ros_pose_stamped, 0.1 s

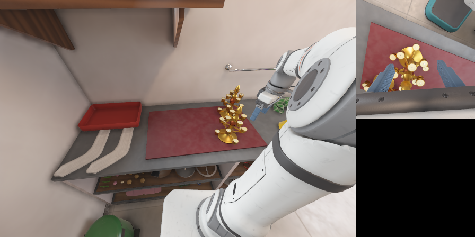R 415 -208 324, 1 0 -100, -57 82 0, 80. Base. Camera 4 152 691, 71 2 -70, 3 -100 0
pose: {position: {x: 0.4148, y: -0.2078, z: 0.3240}, orientation: {x: -0.299, y: 0.954, z: -0.001, w: 0.004}}
gripper: {position: 0.0802}
base: {forward: 0.0000, left: 0.0000, turn_left: 0.000}

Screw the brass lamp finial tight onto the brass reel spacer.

pose: {position: {x: 0.3980, y: -0.2102, z: 0.3259}, orientation: {x: -0.299, y: 0.954, z: 0.000, w: 0.000}}
gripper: {position: 0.1100}
base: {forward: 0.0002, left: 0.0000, turn_left: 0.000}
